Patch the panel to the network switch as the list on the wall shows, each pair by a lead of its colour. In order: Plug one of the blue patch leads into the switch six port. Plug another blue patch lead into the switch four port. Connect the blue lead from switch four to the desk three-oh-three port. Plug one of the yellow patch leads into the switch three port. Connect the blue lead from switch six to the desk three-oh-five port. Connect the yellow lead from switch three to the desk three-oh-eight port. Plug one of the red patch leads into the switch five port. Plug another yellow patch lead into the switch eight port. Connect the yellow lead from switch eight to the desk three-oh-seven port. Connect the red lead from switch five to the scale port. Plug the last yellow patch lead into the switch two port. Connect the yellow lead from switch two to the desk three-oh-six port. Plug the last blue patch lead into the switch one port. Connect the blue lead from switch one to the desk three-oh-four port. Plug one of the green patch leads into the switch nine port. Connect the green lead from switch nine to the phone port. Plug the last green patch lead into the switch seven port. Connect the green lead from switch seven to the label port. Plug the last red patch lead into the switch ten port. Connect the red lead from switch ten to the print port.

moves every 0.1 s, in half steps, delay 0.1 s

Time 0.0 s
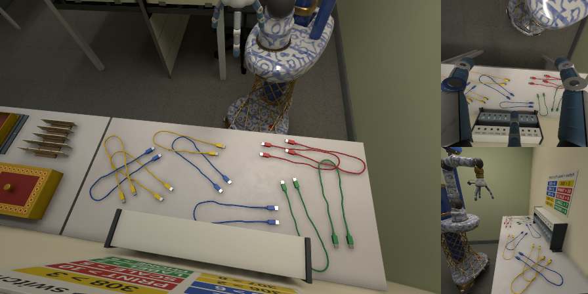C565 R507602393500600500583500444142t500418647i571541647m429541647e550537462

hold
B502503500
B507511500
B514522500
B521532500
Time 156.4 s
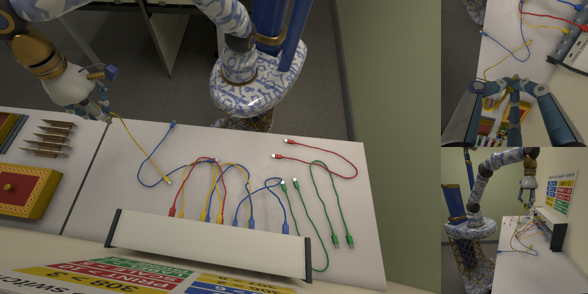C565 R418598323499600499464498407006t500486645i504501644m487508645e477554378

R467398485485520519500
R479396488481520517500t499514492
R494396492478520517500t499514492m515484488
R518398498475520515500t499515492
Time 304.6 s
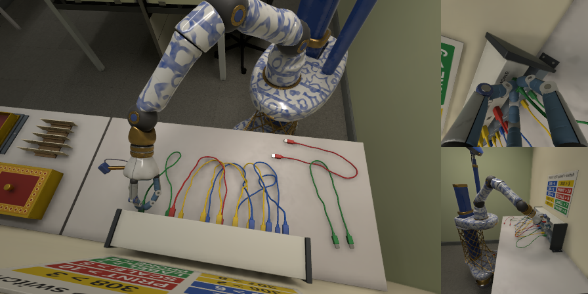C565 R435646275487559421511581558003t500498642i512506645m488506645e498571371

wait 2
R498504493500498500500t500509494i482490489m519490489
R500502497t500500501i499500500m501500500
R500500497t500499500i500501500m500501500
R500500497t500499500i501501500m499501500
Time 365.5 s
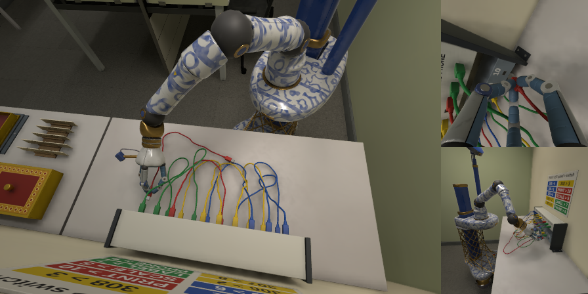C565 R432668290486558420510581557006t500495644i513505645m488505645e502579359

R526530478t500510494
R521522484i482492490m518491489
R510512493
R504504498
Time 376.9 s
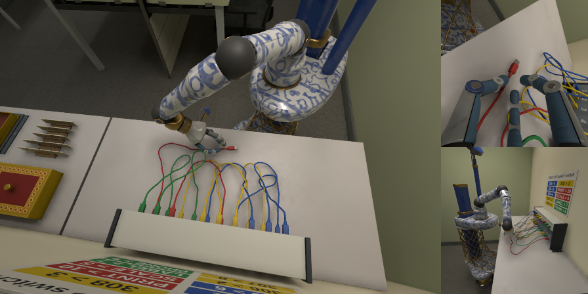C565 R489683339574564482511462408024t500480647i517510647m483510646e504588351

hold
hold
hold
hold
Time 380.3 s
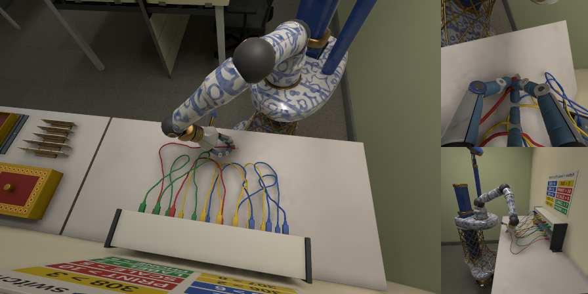C565 R500683339573569503538464415007t500486646i503501644m486509646e514585345

hold
hold
R499478501500518497500t500508496i492496495m511493494
R499456499500538494500t500509496i491495495
R488446483498548496500m512492494
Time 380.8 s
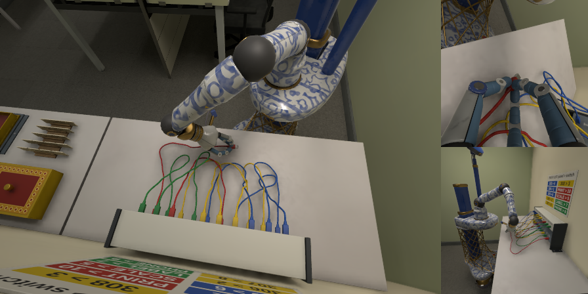C565 R499679338574568496529464412006t500486646i503501644m487509646e513581348

R477442464498554496500
R469436448497560494500
R466432437496562493500t500510495i490495493m513491492
R463432431496564493500t500512494i488494492m515490491e519462521
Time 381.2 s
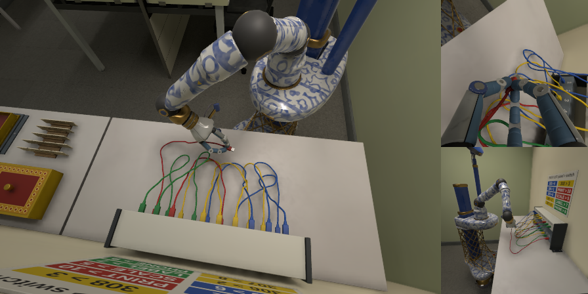C565 R494665328567565465488462408005t500486646i502501644m487509646e515572354

R462436430494564494500t500513493i487493490m517489489
R460438426493566496500
R460442426493566496500
R460448423491564497500
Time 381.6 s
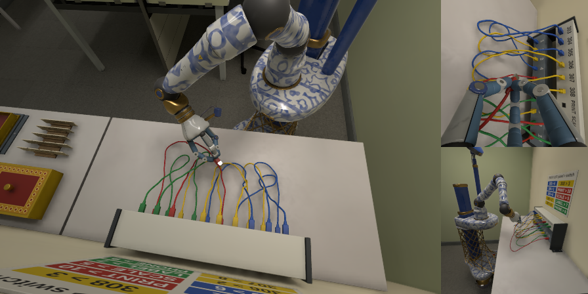C565 R486653314548561437450460423004t500486646i501501644m487508646e520565357

R460454417491564497500
R464466419493560499500
R469480420494556500500e551486493
R479502427496546502500e542502479
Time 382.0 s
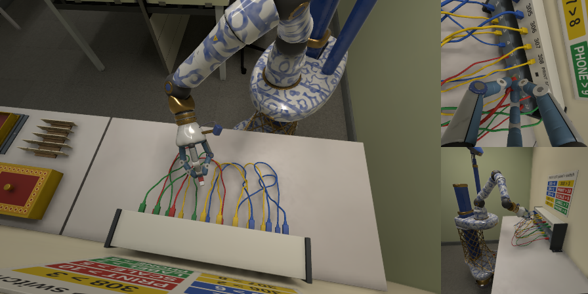C565 R476643295515556419420459457004t500486645i501501644m487508646e529557360

R486520434496536502500
R492524448497524503500
R498520468499514504500
R500512483499508501500
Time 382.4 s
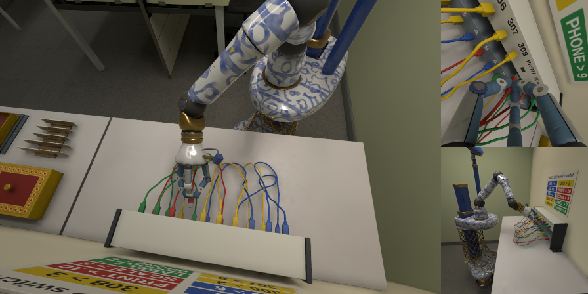C565 R471645281492554416411458481004t500486645i501501644m487508646e535559355

Rt500511495i491494493m514490491
Rt500508496i493496495m511491493
hold
hold
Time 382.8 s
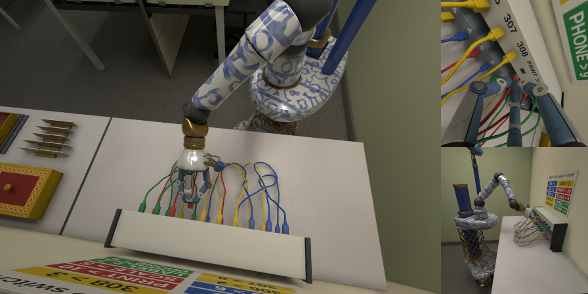C565 R471646279489554416411458485005t500486646i502500644m487508646e536560354

R498500493493500502500
R495500487486500500500
R495500485486500500500
R495500485490500502500
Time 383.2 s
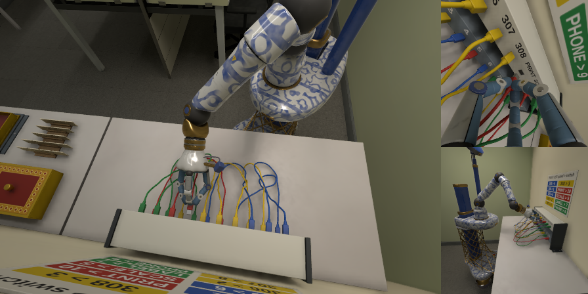C565 R470646277489548413411456487005t500486646i502500644m487508646e534562352

R497498483
R497498483
hold
Ri495497496
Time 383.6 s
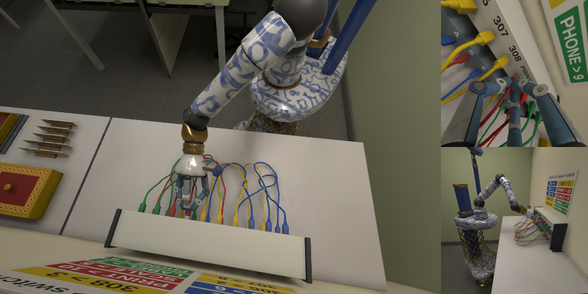C565 R469646274488545412411455489005t500486646i501500643m487508646e534564351

Rt500511495i493496495m513490492
Rt500512494i491495494m515489491
R500500497t500517491i486492490m520486486
R500500494t500525484i477486479m529481475
R500502492t500526483i476486477m531480473
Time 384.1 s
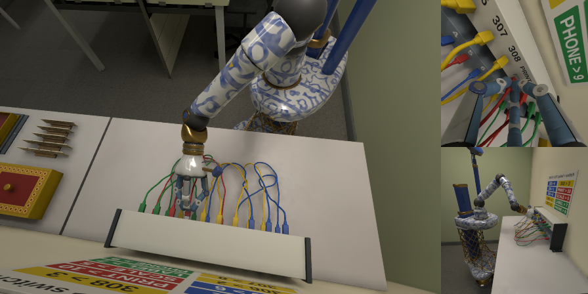C565 R469646274488545412411455489004t500486646i501500643m487508646e534564351

R500504486
R498506482i476486477
R497508480
R495510479
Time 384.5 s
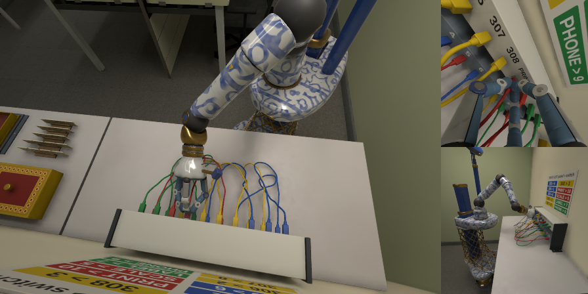C565 R469646272488545411411455489003t500487645i500499642m487507645e533565350

R498508479
Ri475486475m531482474
hold
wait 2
R498506493t500514493i486492489m517490489
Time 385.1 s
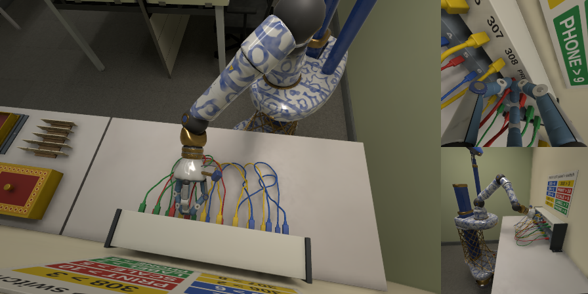C565 R469646271488545411411455489003t500487645i500500642m487507645e533565350

R500502497t500500501i499500500m501500500
R500502497t500499500i501500500m499500500
R501500499t500499500i502501500m499500500
R502500504t500498499i502501500m499500500e506500497
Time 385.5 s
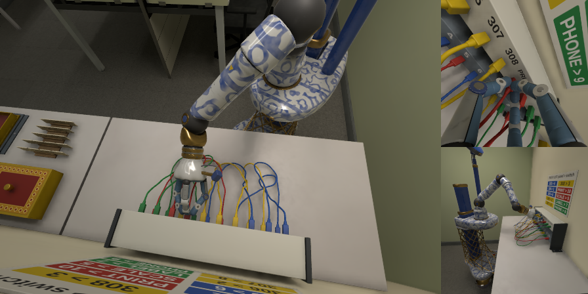C565 R469646271488545412411455489006t500485646i501500642m486509646e533565350

R502500513t500498499i503501500m498500499
R503498517t500497499i503501500m498500499
R503496517t500499500i502501500m498500499
R502498510i505503501m499500500
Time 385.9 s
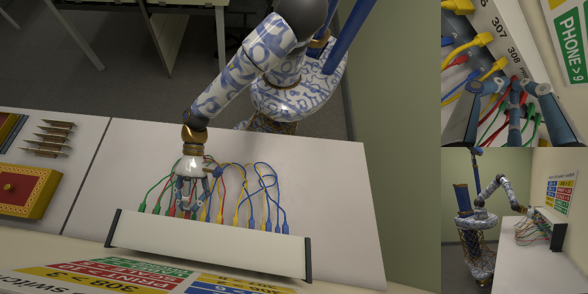C565 R470646274488545412411455489011t500482645i504501642m484509645e534564351

Rt500500501i510507503m500500501
Rt500499501i511507503
Rt500498501i509505503m500500501
R500498503i505503502
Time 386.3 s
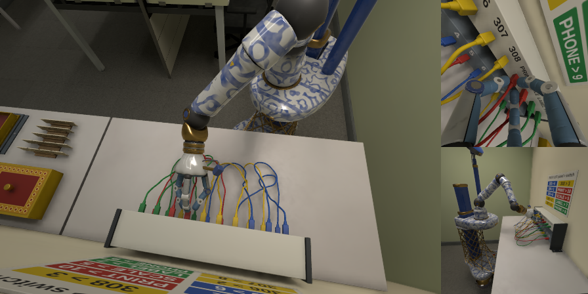C565 R470646275488545412411455489019t500482646i513508645m483510646e534563351

R502486516
R503470528
R506456539i501501500
R507448548t500497500i503502500m498502500
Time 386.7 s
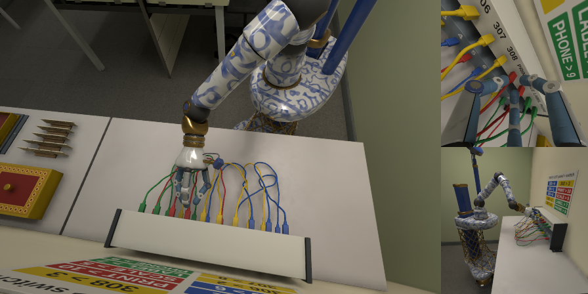C565 R470641279488545412411455489023t500480646i516509647m483510646e535560354

R508442558t500491500i508505500m493504500
R510438571t500486500i512507500m488507500e523450569
R513438582e524450579
R515442589
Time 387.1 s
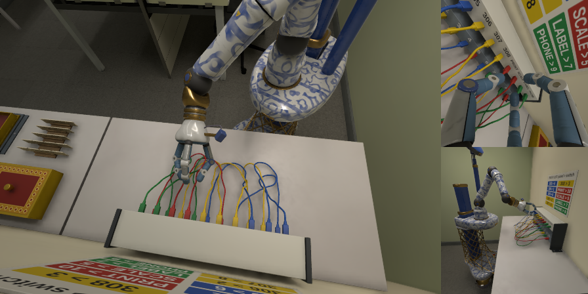C565 R473628293488545412411455489043t500470646i525515647m475514646e539550367

R513450590
R513458582
R510470559
R505480538
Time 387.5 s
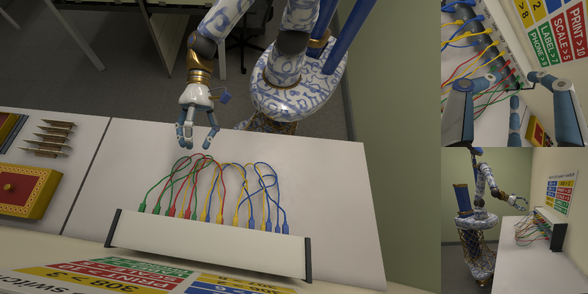C565 R476618312488545411411455489052t500466646i529517647m471517646e543540388

R500492517
hold
hold
hold
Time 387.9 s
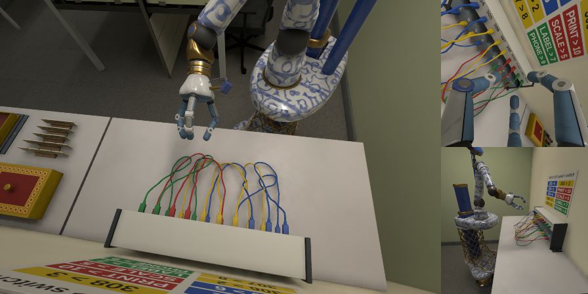C565 R476616315488545412411455489052t500466646i529517647m471517646e544539394

hold
hold
hold
hold
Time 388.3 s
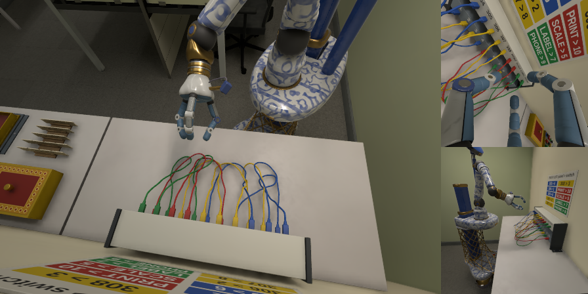C565 R476616315488545412411455489052t500466646i529517647m471517646e544539394

hold
hold
hold
hold
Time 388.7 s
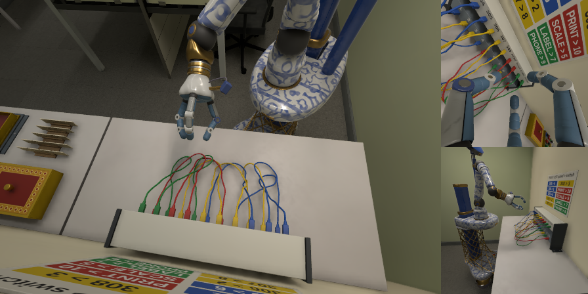C565 R476616315488545412411455489052t500466646i529517647m471517646e544539394

done
